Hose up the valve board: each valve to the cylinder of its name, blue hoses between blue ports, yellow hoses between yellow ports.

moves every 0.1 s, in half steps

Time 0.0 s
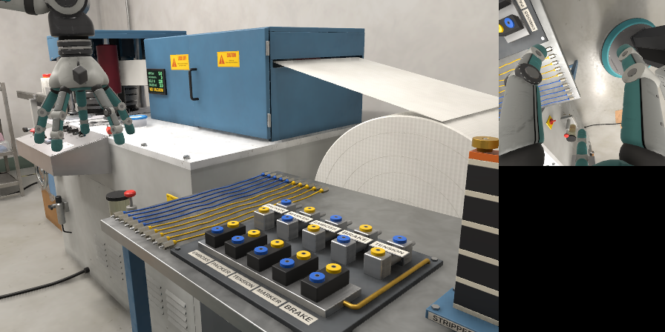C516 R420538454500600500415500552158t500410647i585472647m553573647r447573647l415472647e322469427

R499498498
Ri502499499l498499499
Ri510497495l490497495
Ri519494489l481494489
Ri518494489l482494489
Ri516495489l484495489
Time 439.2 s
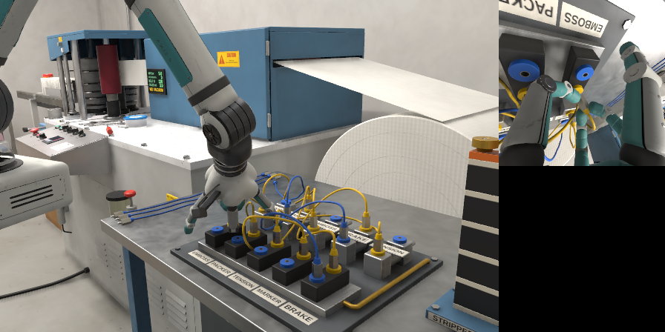C516 R490582452498584554497446584020t500483632i589471645m511514632r489514632l410471645e434446420

R500504494
hold
R500502494
R499502492
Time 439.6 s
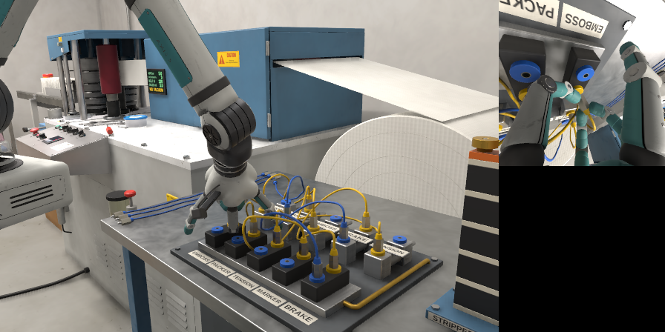C516 R490582451498584554497446584020t500483632i589471645m511515632r489515632l410471645e434446420

R499500492497500499500
R499500492496500500500
R500500494491500499500m496496498
R500498496487500499500r504497498
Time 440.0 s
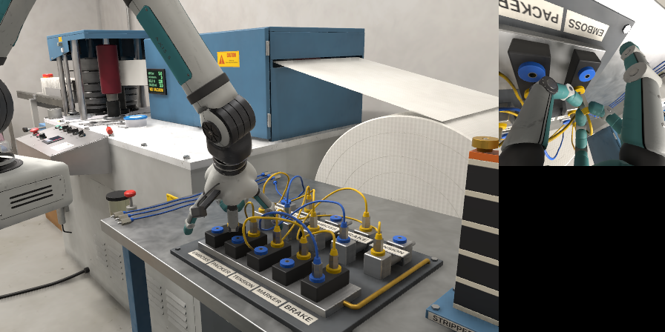C516 R490581450498586551496449586015t500487629i589471645m511513631r489513631l410471645e432445420

R498498496485500500500
R497500499
hold
R499498498t500501500
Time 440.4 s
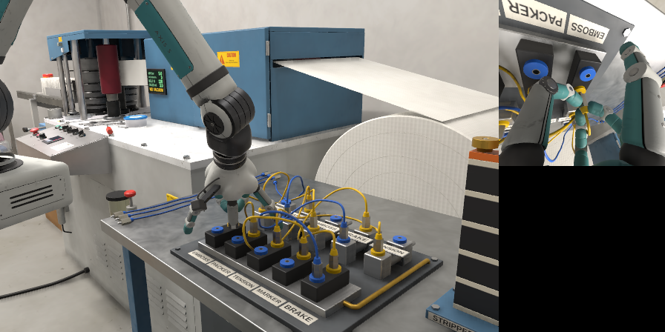C516 R490581449498589545496455589014t500487629i589471645m510512631r489512631l410471645e431444421

hold
Rm497498498
Rr504498498
hold
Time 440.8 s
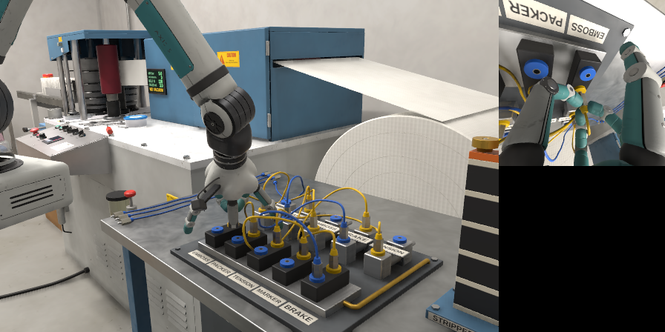C516 R490581449498589545496455589013t500488629i589471645m510512631r489511631l410471645e431444421

hold
Rm496498499
Rt500501500
R498500501494500500500t500503498i501499499m495495496r505496496
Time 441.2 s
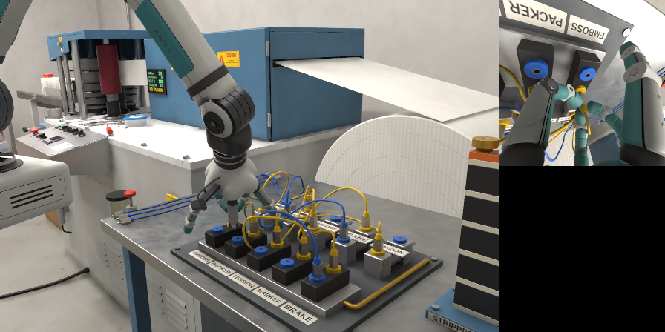C516 R490581449498590544496456589012t500488629i589471645m510511631r490511631l410471645e430444421

R498500501487500499500t500504498m494495496r506495496
R498498501482500499500
R497494503480500498500t500505497i500500501m494495496
R498494505476500499500i499500501
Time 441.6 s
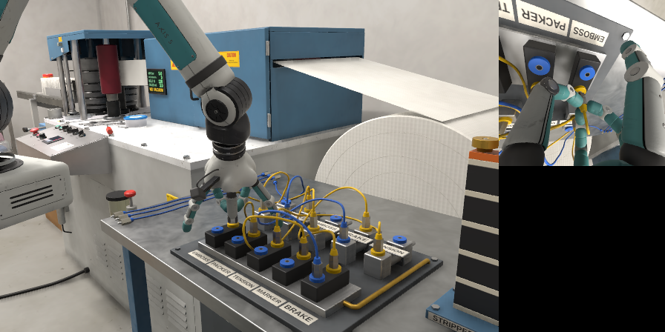C516 R490581449499595531496469595011t500489629i590470645m510511632r490511632l410471645e428442424

R499492503474500500500m494494495r506495495
R500492500473500498500t500505497r506494495
R497494499473500498500
R497496499474500500500m494494495r506494495
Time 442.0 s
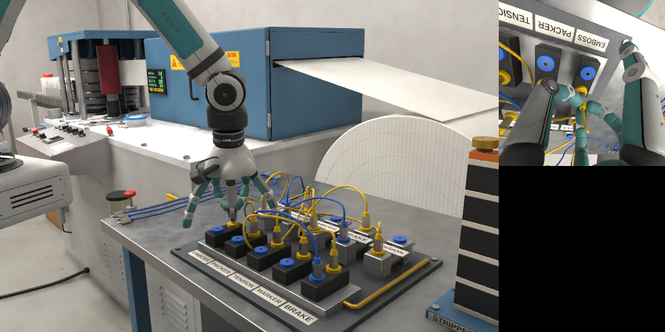C516 R490580449500599511496489599010t500488630i589471645m509510632r491510632l410471645e425441429

R500496500476500499500t500506496
R500498500484500498500m494494495r506494495
hold
hold
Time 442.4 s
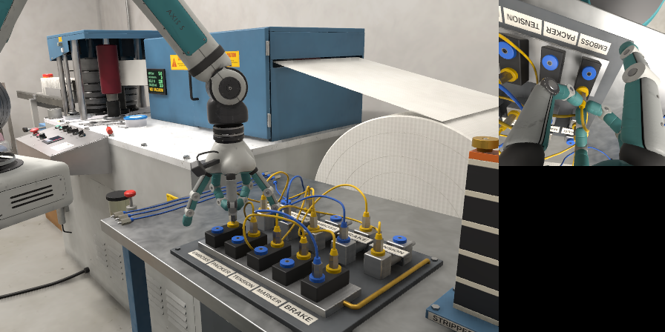C516 R490579449500600502496498600010t500488631i589471645m509510632r491510632l410471645e424441432

hold
hold
hold
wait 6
R497498499498500501500
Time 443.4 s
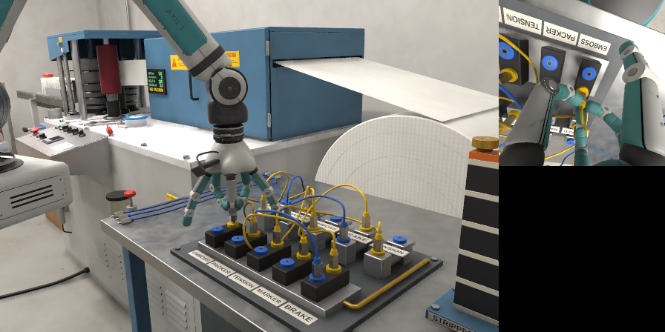C516 R490579449500600502496498600010t500488631i589471645m509510632r491510632l410471645e424441431

R498498501496500500500t500512491i502500499m492490491r509490491l499500499
R500502500t500513489i501500499m491489490r509489490
R499504498t500511492m492491492r508491492l500501500
R497510499t500512490i499500500m490489490r510489490
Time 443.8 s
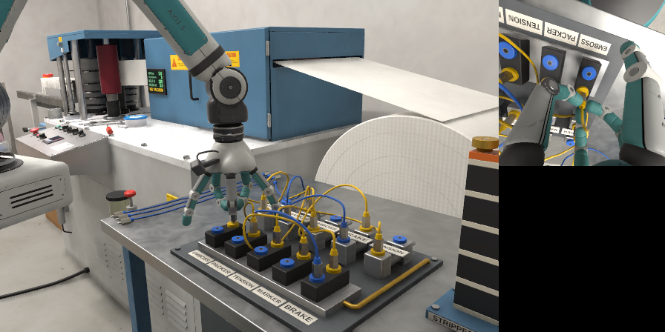C516 R490579449501600500496500600010t500489631i590471645m510510632r490510632l410471645e424441432

R497514499t500514488m489488488r511488488
R497518497t500515487m488487486r512487486l501500500
R497520497
R497522497t500514489
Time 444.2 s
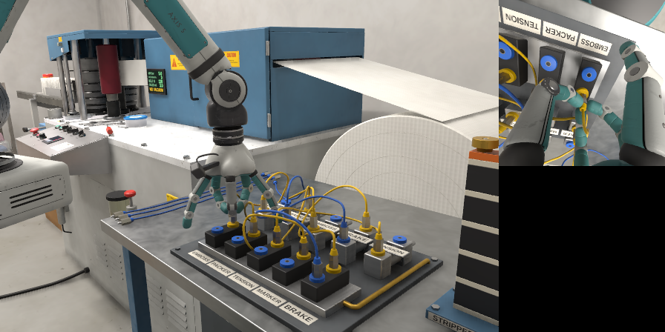C516 R490581449501600500496500600010t500490630i589471645m510511633r490511633l411472645e425441432

R497520497
R497516497
hold
hold
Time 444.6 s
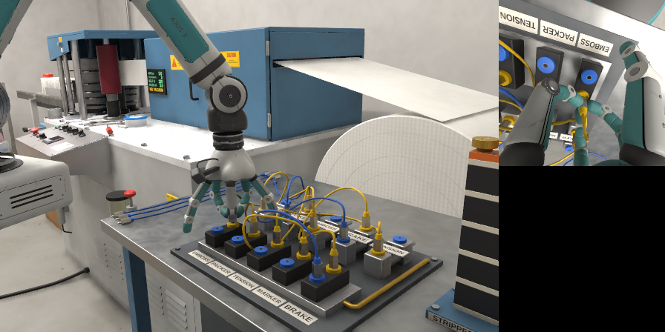C516 R490583449501600500496500600010t500489630i589471645m510511633r490511633l411471645e427442433

hold
hold
hold
hold
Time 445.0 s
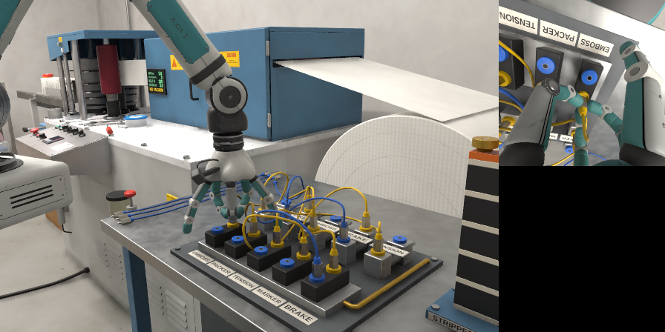C516 R490584449501600500496500600010t500489630i589471645m510510633r490511633l411471645e427442433

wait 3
R497500499
R498498501
Rt500509492i506498497m491490490r510490489l493498497
Rt500500499i513496492m496498496r504498496l485495491
Rt500493502i518494489m500503499r500503499l481494488
Rt500492503m501505500r500504500l484495489
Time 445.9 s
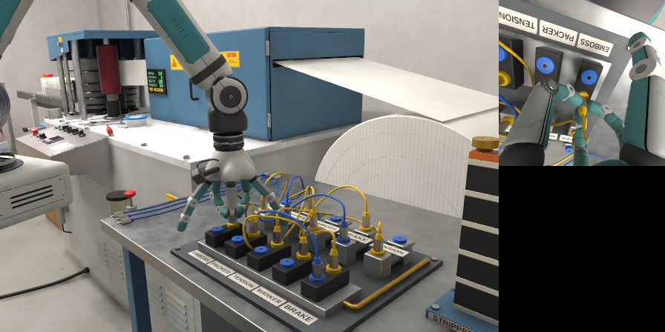C516 R490584449500600500496500600013t500486631i603466637m510511632r489511632l397467637e427442433

Rt500492503i511497492r500505500l488496491
Rt500497501i508498493r500504500l493497494
hold
Rr499500500
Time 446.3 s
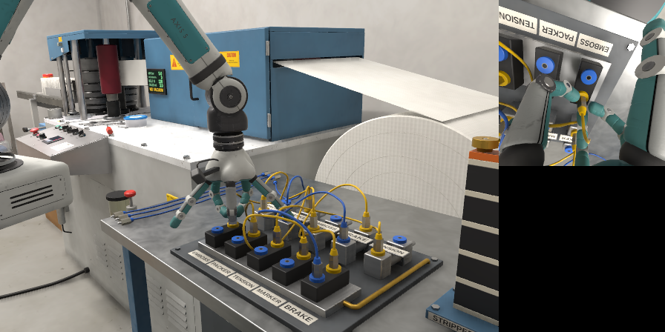C516 R490584449500600500496500600021t500481633i612464630m511515633r489516632l388463630e427442433

Rt500501500m500499500r500499500
R500496500
R500490500
R499482498
R499478498
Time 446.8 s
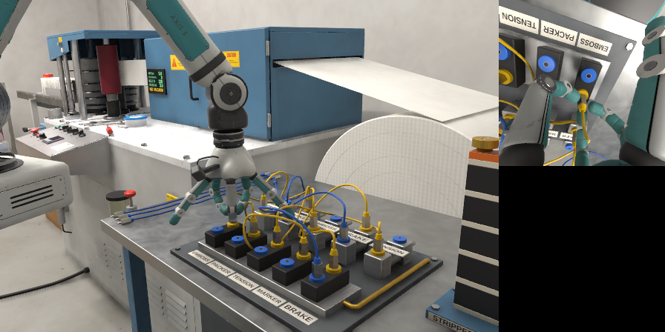C516 R490582449500600500496500600020t500482633i613463629m511514633r489515632l388463629e426442433

R499480498
R500488500
hold
hold
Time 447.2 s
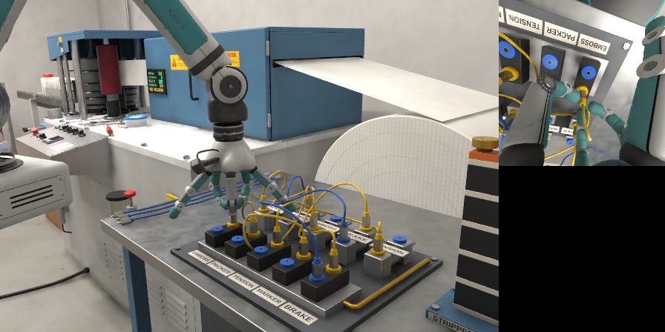C516 R490579450500600500496500600020t500482633i613463629m511514633r489515632l388463629e424441432

hold
R497502499
R496504500501500502500t500502500m499499500r501499500
R496504500t500505500m497496500r503496500
Rt500505500
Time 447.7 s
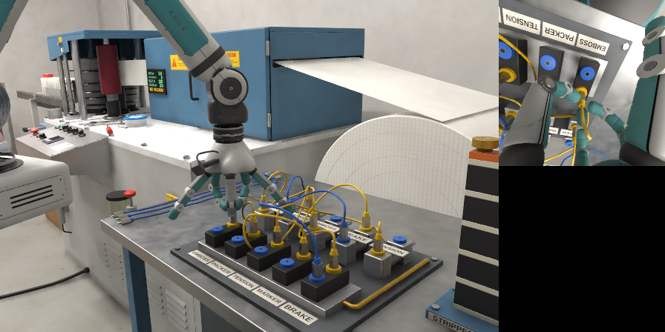C516 R490580450500600500496500600017t500484633i613463629m510513633r490514633l388463629e425441432

Rt500505500m497496500r503496500
Rt500505500m497496500r503496500
Rt500505500m497496500r500500499
Rt500501499m499499499r501499499
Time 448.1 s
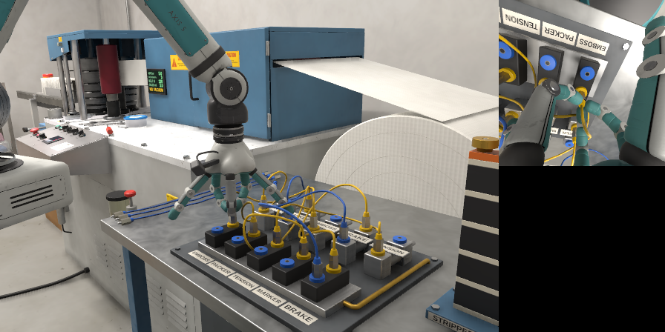C516 R490580450500600500496500600009t500488634i613463629m508510634r492511634l388463629e425441432

Rt500507495i498501502m496494495r504494495l502501502
Rt500511491i496501504m493491491r507490493l505502504
Ri494502505l506502505
Rt500512491i494502505m493490491r507490492l506502505
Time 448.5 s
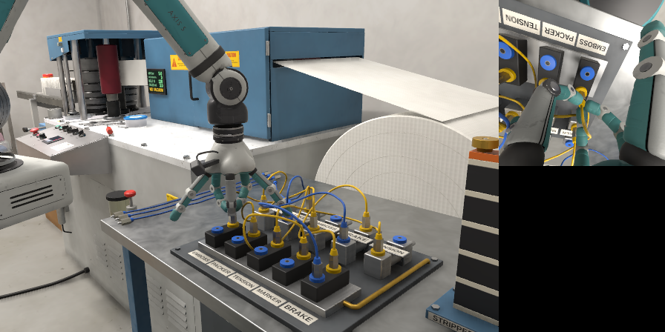C516 R490580450500600500496500600009t500489634i609465633m507510634r492511633l392465633e425441432

Rt500512490i494502505l506502505
Rt500513489i494502505m492490490r508489491l506502504
Rt500514488i494502504m492489489r509488490l506502504
Rt500515487i494502504m491488488r509488489l506502504
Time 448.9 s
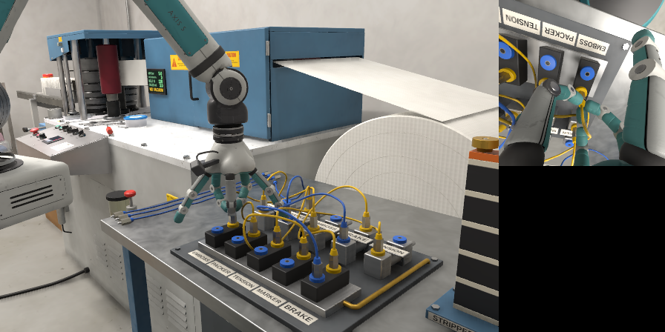C516 R490580450500600500496500600009t500489634i602467638m507510634r492511634l399467638e425441432

Ri494502504l506502504
Ri493502504l506502504
Ri493502504l506502504
Ri493502504l506502503
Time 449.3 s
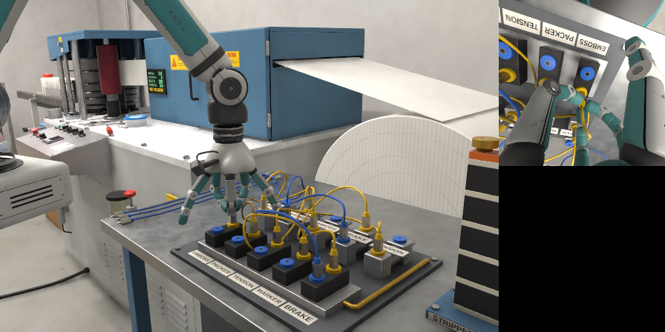C516 R490580450500600500496500600009t500489634i594469642m507510634r492511633l406470643e425441432

Ri494502503l506502503
hold
hold
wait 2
R501500497t500518484m489485485r511485486
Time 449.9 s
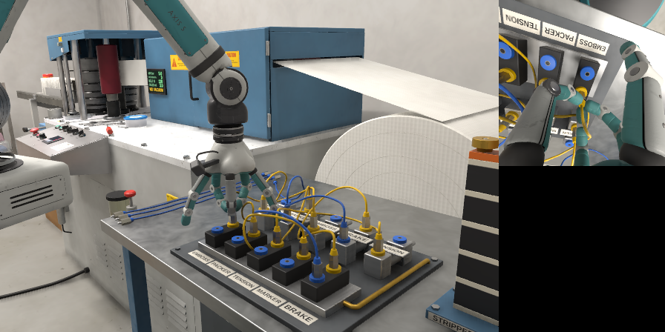C516 R490580450500600500496500600009t500489634i590471645m507510634r492511633l411471645e425441432

R502500495t500519483m489484484r512484485
R500502496t500519482
R498504496
R498510496
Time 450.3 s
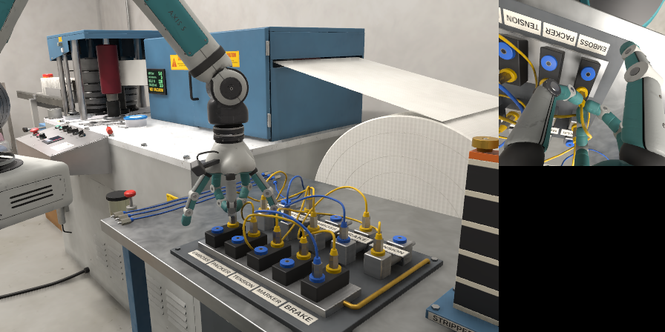C516 R490580449500600500496500600009t500489634i590471645m507510634r492511633l411471645e425441432

R498514496
R499516498
R497520499
R497522497
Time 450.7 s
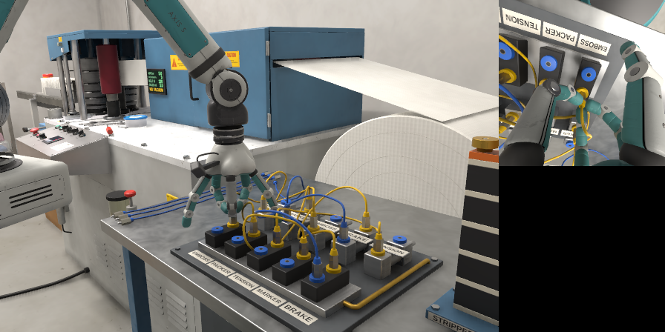C516 R490580449500600501496499600009t500489633i590471645m509510634r491511634l411471645e425441432

R497526497
hold
hold
R497514499
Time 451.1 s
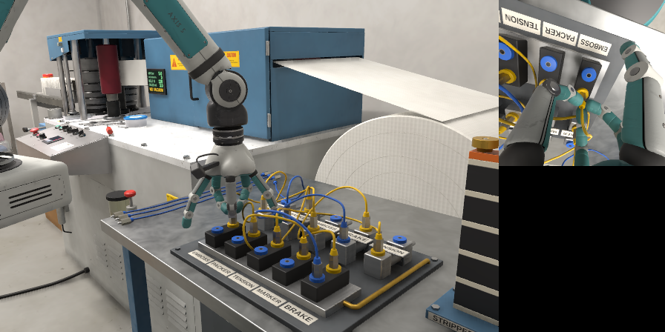C516 R490581449500600501496499600010t500489632i590471645m509510635r491511633l411471645e426441432

R497506499500500500500
R499502498
R499498498
R499496498
R499496498
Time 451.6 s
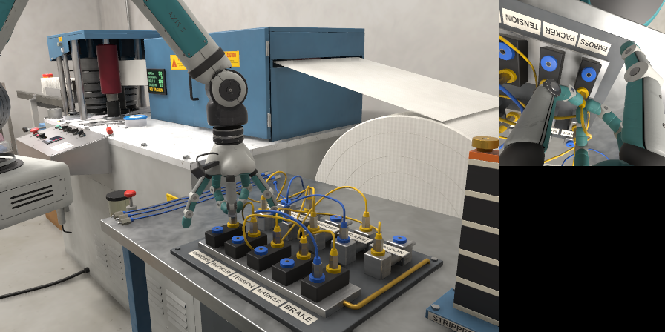C516 R490580449500600501496499600009t500490633i590471645m509510635r491511634l411471645e425441432

hold
R499496498
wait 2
Rm487484482r513484483
hold
R498494496
hold
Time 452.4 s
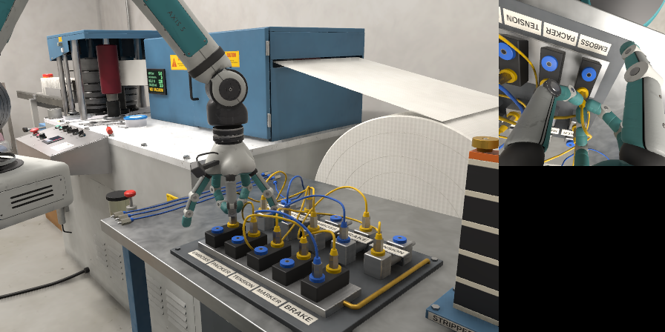C516 R490580449500600501496499600009t500490634i590471645m509510635r491511634l411471645e425441432

hold
hold
hold
hold
R498494496m486485483r513485484
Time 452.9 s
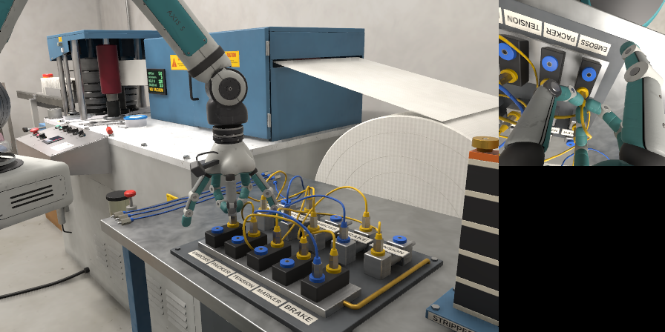C516 R490580449500600501496499600008t500490633i590471645m509509635r491511634l411471645e424441432

R498492496t500509490i506498497m491492489r508491490l494498497
Rt500490498i513496492m502506496r497505497l484495491
R497494499t500476503i518494489m511517501r489516501l485495491
R496494500t500474505m514520503r487520503l485495489
